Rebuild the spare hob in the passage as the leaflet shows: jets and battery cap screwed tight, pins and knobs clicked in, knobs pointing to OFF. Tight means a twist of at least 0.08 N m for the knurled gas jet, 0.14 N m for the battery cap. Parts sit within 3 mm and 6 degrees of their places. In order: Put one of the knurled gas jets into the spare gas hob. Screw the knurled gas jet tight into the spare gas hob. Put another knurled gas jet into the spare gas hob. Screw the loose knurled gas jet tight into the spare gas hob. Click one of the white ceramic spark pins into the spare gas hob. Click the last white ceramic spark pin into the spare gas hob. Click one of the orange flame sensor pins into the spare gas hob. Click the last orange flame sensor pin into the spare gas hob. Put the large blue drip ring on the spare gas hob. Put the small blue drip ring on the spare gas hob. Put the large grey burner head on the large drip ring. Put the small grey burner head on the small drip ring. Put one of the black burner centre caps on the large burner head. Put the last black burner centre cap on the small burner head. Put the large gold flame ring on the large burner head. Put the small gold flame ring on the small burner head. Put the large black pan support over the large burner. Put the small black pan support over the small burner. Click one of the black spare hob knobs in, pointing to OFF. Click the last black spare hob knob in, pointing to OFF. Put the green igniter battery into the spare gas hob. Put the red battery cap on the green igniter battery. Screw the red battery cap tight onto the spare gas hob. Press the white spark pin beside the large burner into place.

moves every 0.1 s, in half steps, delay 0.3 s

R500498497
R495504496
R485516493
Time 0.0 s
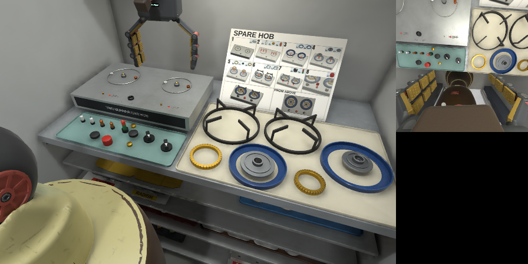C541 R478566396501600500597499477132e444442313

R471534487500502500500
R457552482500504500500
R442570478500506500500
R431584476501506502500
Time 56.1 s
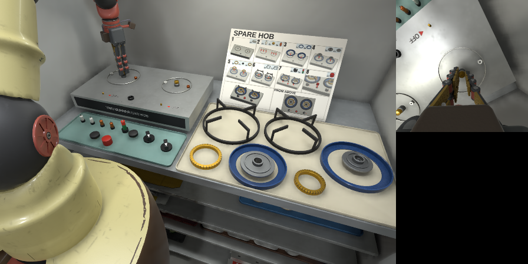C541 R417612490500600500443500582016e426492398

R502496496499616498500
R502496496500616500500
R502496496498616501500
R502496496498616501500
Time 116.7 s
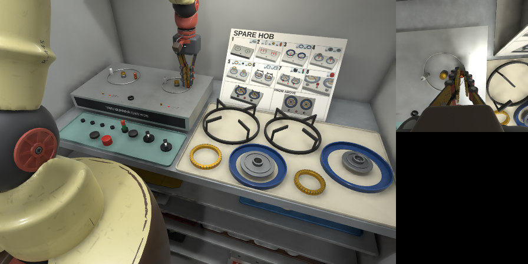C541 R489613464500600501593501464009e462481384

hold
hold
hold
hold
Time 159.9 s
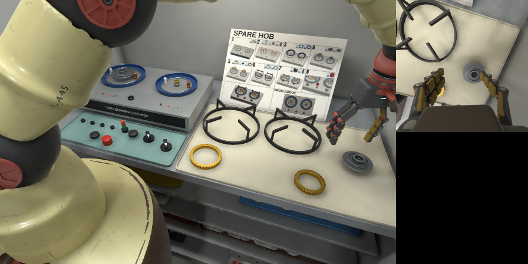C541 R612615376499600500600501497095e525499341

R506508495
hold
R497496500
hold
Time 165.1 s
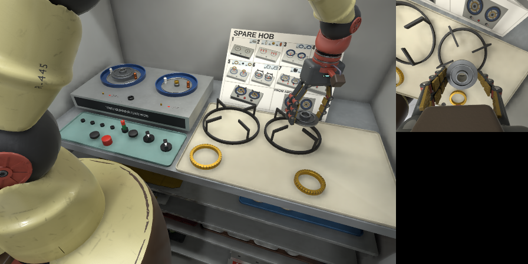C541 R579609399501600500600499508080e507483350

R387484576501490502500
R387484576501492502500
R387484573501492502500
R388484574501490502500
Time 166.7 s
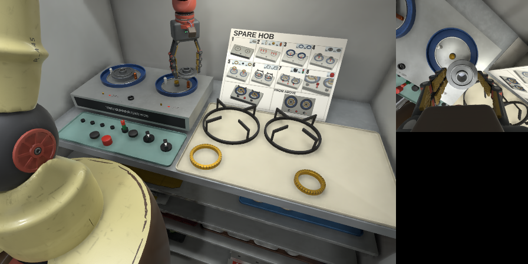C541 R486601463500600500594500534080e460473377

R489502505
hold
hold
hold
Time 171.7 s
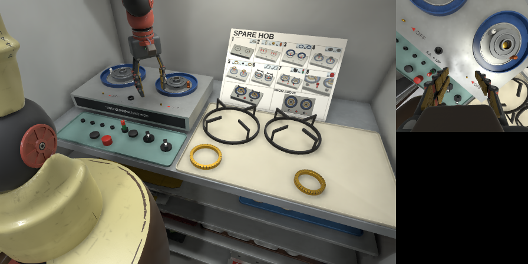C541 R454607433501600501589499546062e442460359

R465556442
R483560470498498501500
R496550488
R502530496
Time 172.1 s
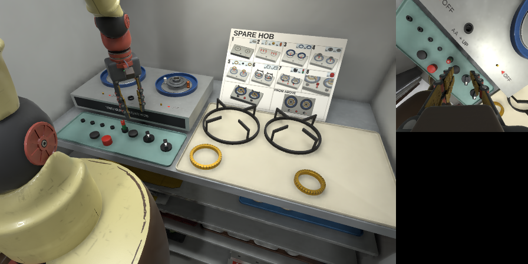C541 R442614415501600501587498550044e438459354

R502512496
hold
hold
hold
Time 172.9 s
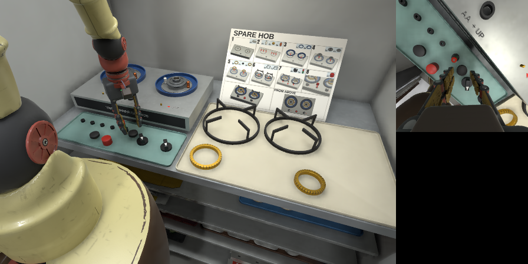C541 R440625411501600500586499551044e437465360

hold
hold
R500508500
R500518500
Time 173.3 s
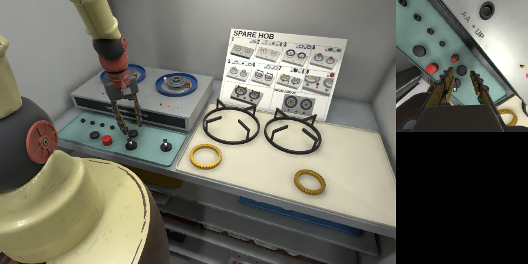C541 R440625411501600500586499551044e437465360

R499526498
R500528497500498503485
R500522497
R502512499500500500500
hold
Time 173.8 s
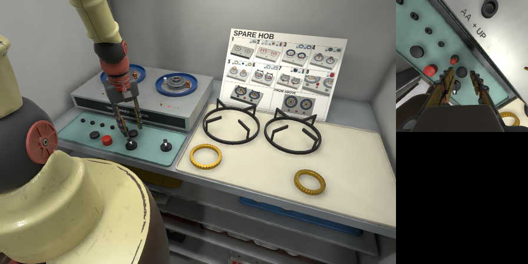C541 R439630412500600500586500551044e438468365

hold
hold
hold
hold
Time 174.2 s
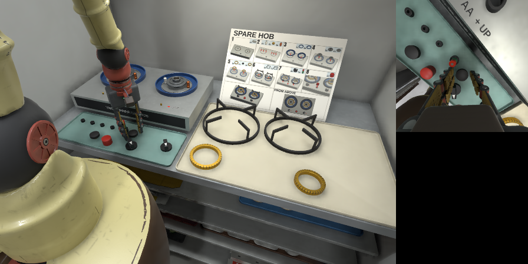C541 R439633412500600500586500551043e438470366

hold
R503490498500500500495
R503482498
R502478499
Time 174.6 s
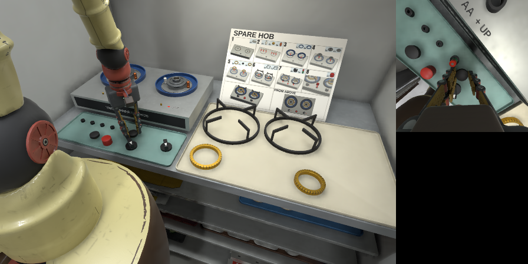C541 R439633412500600500586500551032e438470366

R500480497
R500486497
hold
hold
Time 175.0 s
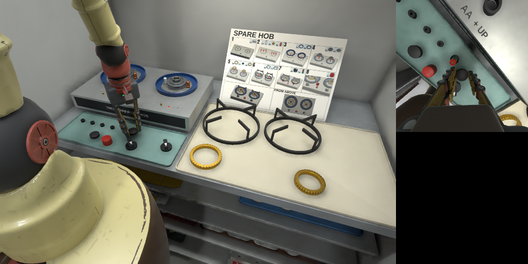C541 R440630412500600500586500551032e438467364

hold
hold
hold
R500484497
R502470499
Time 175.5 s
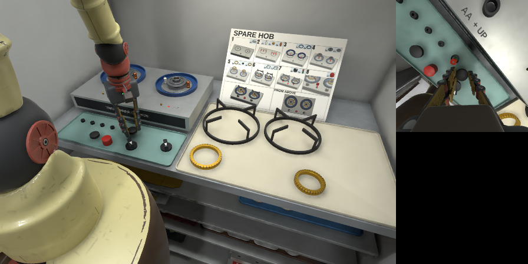C541 R440629412500600499586500551032e438467363

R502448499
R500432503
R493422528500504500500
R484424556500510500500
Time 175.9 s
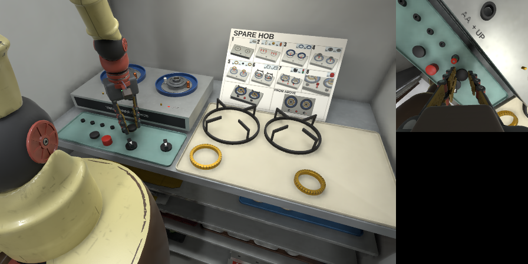C541 R440624412500600500586500551032e437464359

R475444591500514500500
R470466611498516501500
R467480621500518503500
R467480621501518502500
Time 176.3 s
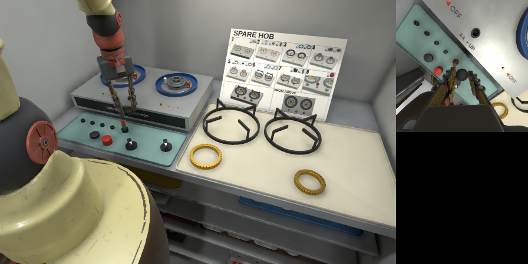C541 R436609422501600500589499546032e435459356

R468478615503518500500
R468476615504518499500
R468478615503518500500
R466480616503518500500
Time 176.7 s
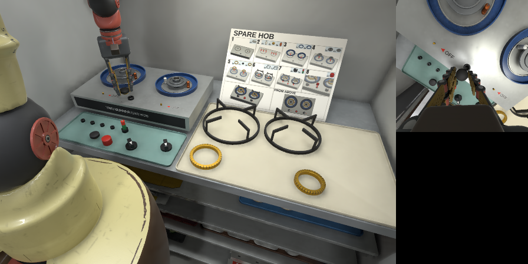C541 R430606446500600498594501535032e433464368

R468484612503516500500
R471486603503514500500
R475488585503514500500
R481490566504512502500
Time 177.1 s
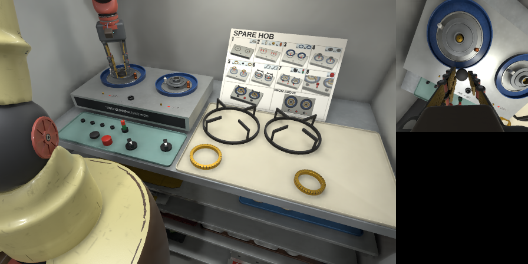C541 R422602473501600499598500521032e429477385

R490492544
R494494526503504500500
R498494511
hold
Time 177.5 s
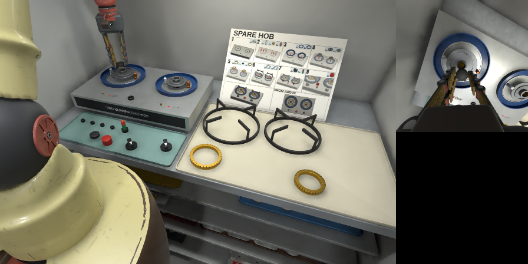C541 R417601489500600500599500513032e427486394

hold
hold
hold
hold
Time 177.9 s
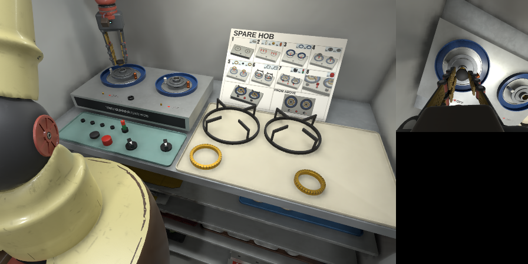C541 R417600491500600500599500512032e426487395

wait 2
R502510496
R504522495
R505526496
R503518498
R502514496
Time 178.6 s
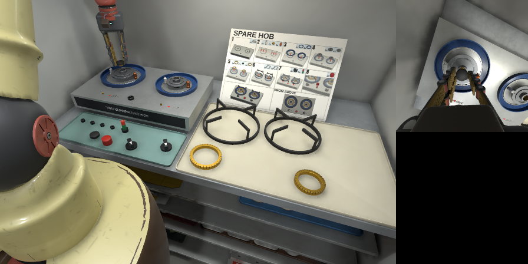C541 R417603490500600500599500512032e426488396

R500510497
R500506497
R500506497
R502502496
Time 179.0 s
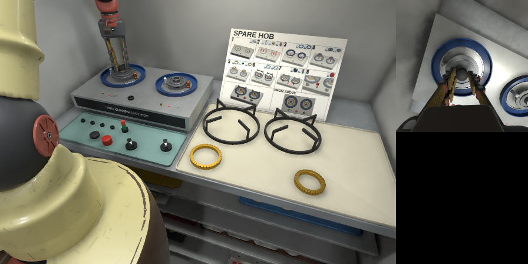C541 R417607491500600500599500512032e426490396

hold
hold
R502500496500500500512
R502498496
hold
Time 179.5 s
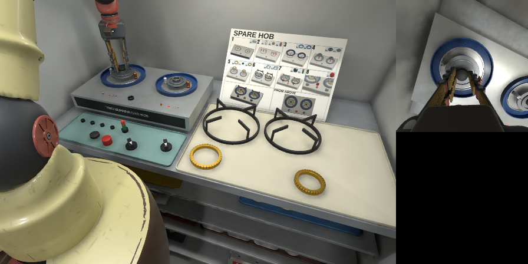C541 R417608491500600500599500512032e426490397

hold
hold
hold
hold
hold
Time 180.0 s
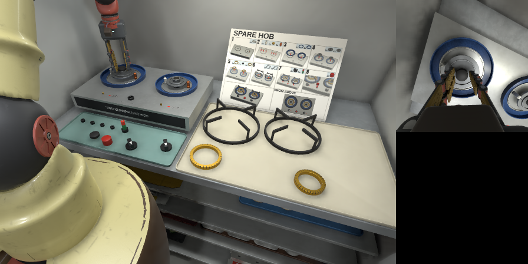C541 R417608491500600500599500512044e426490397

R500480497
R501466494
R498456474500502500500
R494460445500504500500
R488472409500508500500
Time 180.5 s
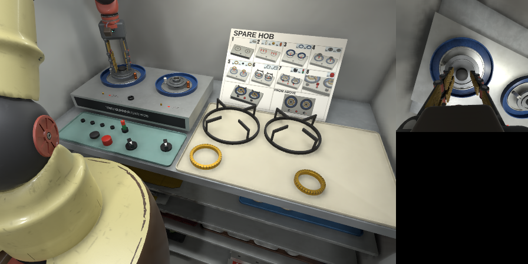C541 R417607490500600500599500512044e426490396

R484490383500510500500
R481512370498512501500
R481522370497512500500
R483528369497512500500
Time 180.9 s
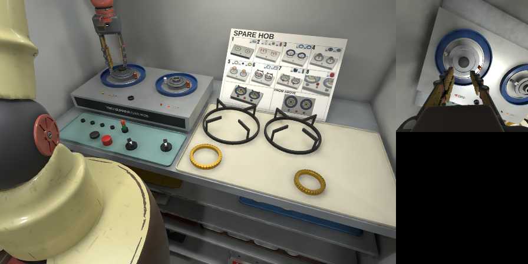C541 R416600480500600501600500509044e426479388

R483530369497510500500
R483530369498510501500
R484534370498512501500
R484544380498512501500
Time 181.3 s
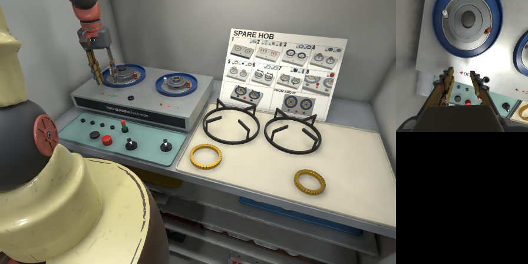C541 R412605453500600501600500500044e424468373

R486556393497510500500
R489556414497506500500
R493548433498504501500
R494532455500504500500
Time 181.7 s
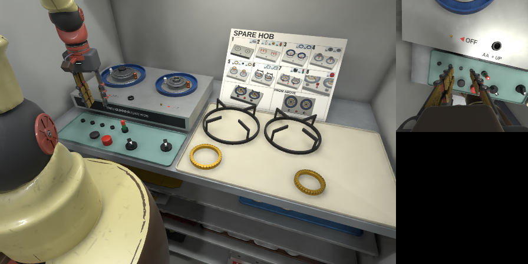C541 R408613426500600501600500492044e422463361

R498518470
hold
hold
R502496499
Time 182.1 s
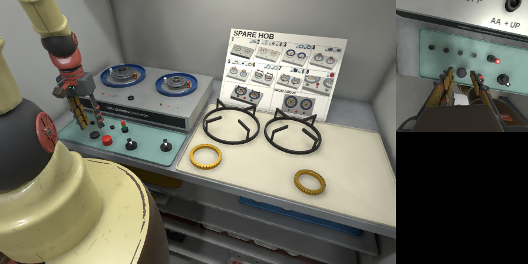C541 R406624412500600501599500488044e420465360

hold
hold
hold
hold
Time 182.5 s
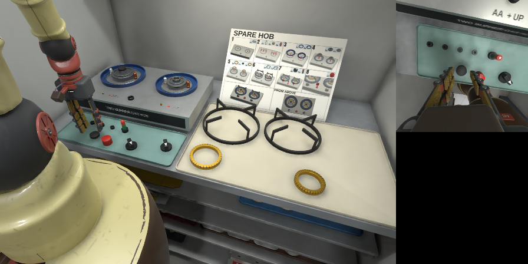C541 R406625410500600500599500488044e420465360

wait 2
R500508500
R498520501
R499528498498502501500
R499526498500502503485
R500520497501500502500
R503512498
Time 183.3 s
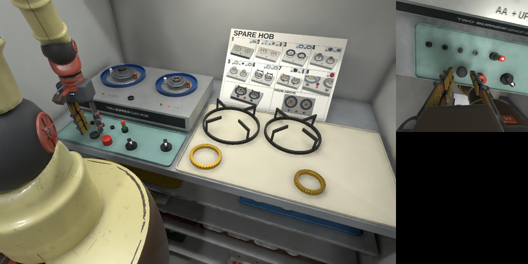C541 R405628411500600500599500488044e419467362

R502504496
hold
hold
hold
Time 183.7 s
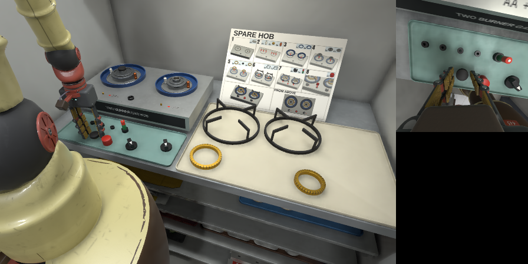C541 R405633411500600500599500487043e418470365

R502496499500500500494
hold
hold
hold
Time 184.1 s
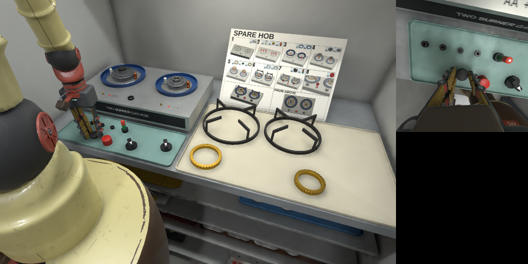C541 R405633411500600500599500487033e418470365

R500488497
R500482497
R502478499
R503480498
R502486499
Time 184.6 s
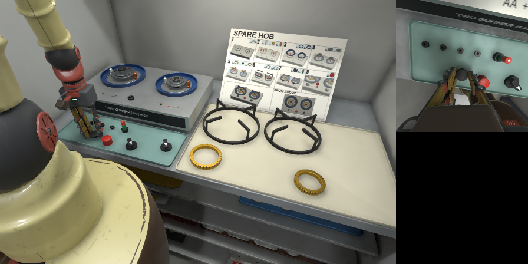C541 R405632411500600500599500487032e418470365

hold
hold
hold
R500482497
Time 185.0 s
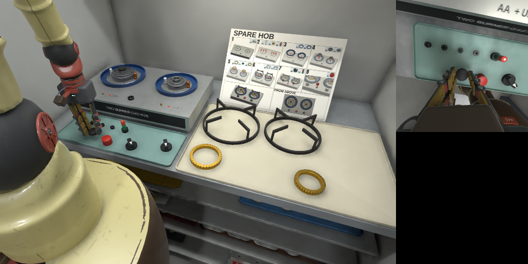C541 R405629411500600500599500487032e419468363

R504468499
R517452510
R534444522
R556438543500498500500
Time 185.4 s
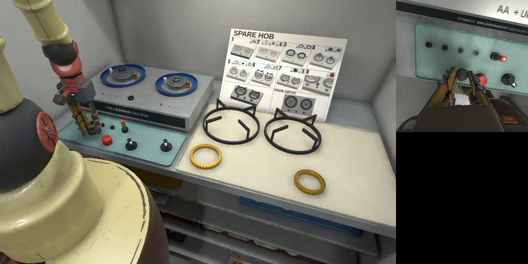C541 R405627411500600500599500487032e419467362

R575438559
R588444569500498500500
R594454575
R598466577500498497500
